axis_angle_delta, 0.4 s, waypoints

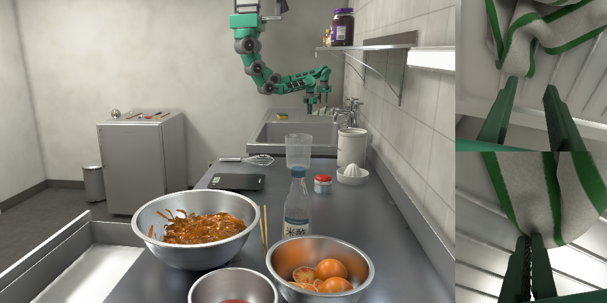R 439 74 891, 0 0 -100, 66 -75 0, 5. L 546 195 961, 0 0 -100, -100 1 0, 34. Base. Camera 332 -2599 1360, -19 94 -27, 98 19 -3

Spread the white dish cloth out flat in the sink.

right position: 0.4 -0.6 -0.4; rotation: 0.94 0.33 -0.01 0.4; gripper: 0.2
left position: 0.0 0.0 0.0; rotation: 0.40 0.46 0.79 0.2
base: 0.0 0.0 0.0
